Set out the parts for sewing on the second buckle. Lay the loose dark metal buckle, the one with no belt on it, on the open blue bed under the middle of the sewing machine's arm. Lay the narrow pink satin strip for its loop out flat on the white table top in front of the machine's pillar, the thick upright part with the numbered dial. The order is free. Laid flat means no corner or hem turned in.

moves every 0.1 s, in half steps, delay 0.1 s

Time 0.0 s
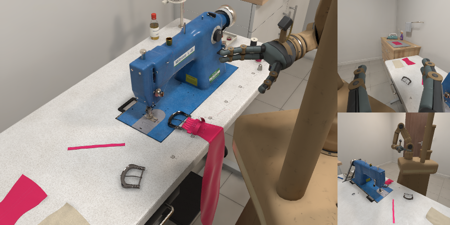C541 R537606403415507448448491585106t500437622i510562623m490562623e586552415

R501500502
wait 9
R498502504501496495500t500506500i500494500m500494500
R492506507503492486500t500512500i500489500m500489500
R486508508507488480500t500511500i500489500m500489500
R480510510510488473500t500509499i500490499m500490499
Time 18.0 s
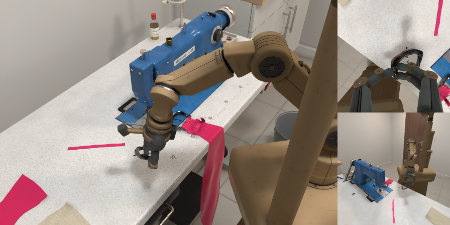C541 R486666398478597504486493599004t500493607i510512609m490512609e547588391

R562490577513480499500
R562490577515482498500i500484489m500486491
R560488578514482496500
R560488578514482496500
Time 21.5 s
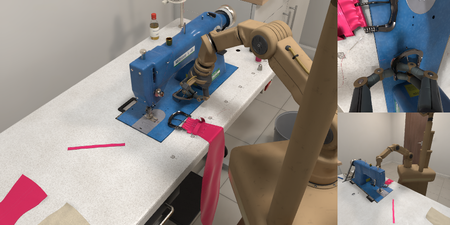C541 R516681475480597515422475558004t500493607i510512609m490512609e556603428

R499518503499500498500
R499516503499500498500i500487490
R500508500497500499500
R500502500
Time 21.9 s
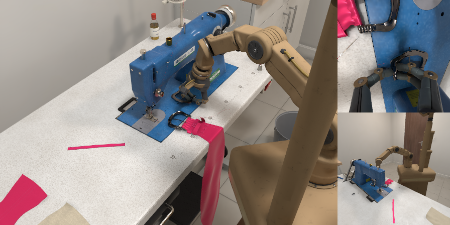C541 R516685476482597514422477558005t500492609i510511609m490511609e555607429

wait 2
Rt500509495i500490493m500492495
Rt500503499i500496498m500497499
Rt500499500i500501500m500501500
Rt500498500i500501500m500501500
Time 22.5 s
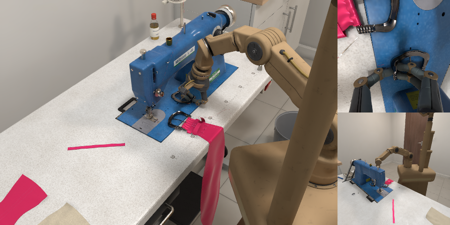C541 R516685475482597513422478558006t500492609i510512609m490512609e555607429

Rt500498500i500502500m500502500
Rt500497500i500502500m500503500
R503500501t500492501i500505500m500505500
Rt500490500i500503500m500503500
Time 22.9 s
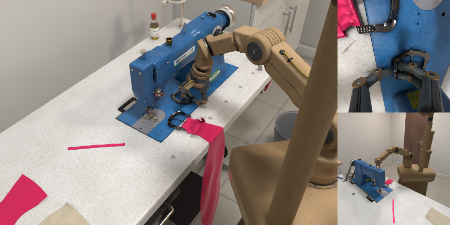C541 R516685475482597513422478558010t500489608i510514609m490514609e555607429

Rt500491500
Rt500492500
hold
R503488501
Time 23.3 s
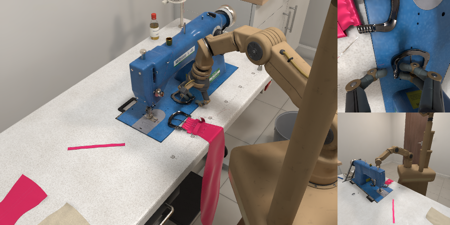C541 R516685475482597513422478558021t500481607i510517609m490516609e555607429

R503474498501500502500
R507466491504500502500t500502501
R510462485504498502500t500504500
R514460469504496502500
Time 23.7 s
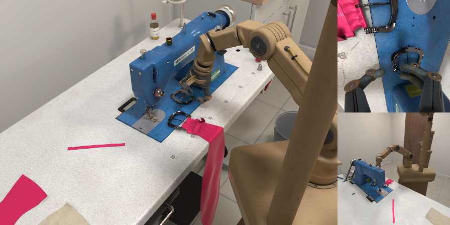C541 R517679474481597515422476558023t500479608i510517609m490516609e556603428

R518458452505496501500
R522452438507494500500
R526448431506494499500t500501500
R526452434506494499500
